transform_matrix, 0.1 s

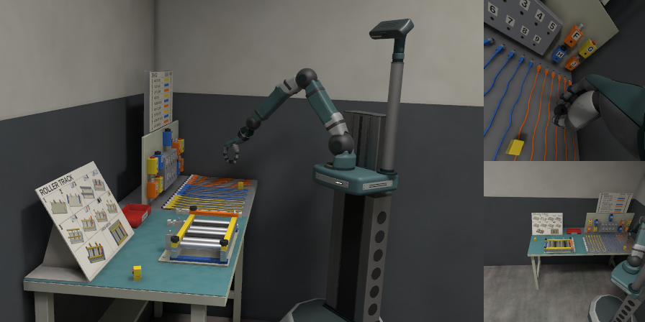R 322 -515 135, -1 -1 -100, 45 -89 0, 19, tips 15 28 124, 24 61 125, 7 63 126. Base. Camera 1641 1639 628, -53 -83 -19, -84 53 4
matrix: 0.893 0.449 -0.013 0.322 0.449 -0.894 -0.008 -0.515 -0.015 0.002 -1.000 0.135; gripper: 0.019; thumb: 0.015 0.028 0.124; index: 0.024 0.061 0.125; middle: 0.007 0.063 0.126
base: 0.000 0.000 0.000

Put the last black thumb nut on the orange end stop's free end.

matrix: 0.852 0.523 -0.013 0.351 0.523 -0.852 -0.009 -0.465 -0.015 0.001 -1.000 0.137; gripper: 0.004; thumb: 0.016 0.038 0.122; index: 0.023 0.056 0.124; middle: 0.006 0.057 0.123
